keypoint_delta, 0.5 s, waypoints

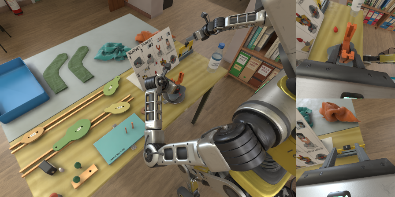R 273 621 930, -48 71 51, 73 0 68, 55. L 140 664 577, 57 63 53, 68 0 -73, 38. Base. Camera 774, 0 81 59, 100 0 0

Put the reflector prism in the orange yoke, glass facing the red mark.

R500499500 L474434478498502499498502499 B499500500
